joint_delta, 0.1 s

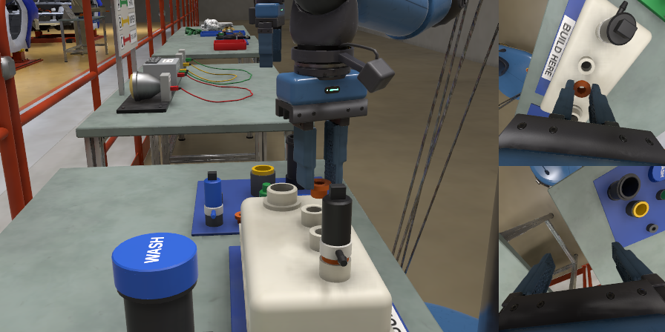R joints -34 18 94 0 -112 34, 459 39 254, 0 0 -100, 0 100 0, 94. L joints 65 19 81 0 -101 -121, 282 639 188, 0 -1 -100, 83 56 0, 27. Torso joints 845. Base. Camera 219 1256 400, 22 -92 -31, -97 -23 -2

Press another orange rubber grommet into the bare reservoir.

R501500500500500499500 L517521428497554483473 B500500500
